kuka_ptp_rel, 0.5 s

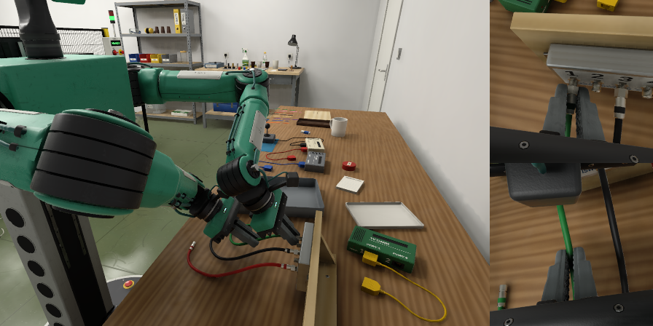R joints 95 11 -127 117 -157 77 -47, 558 5 51, 79 11 -61, 3 -99 -14, 6. L joints 92 11 -110 94 53 -82 -93, 655 6 83, 58 20 -79, 0 -97 -25, 11. Torso joints 608. Base. Camera 694 -525 511, -26 87 -41, 96 29 0

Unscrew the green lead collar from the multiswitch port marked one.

R: PTP_REL {A1 -0.01, A2 0.06, A3 -0.02, A4 -0.07, A5 -0.02, A6 -0.14, A7 -0.03}
R: GRIP(3.5)
L: PTP_REL {A1 -15.41, A2 21.08, A3 14.17, A4 9.28, A5 -13.52, A6 38.46, A7 15.42}
L: GRIP(6.6)
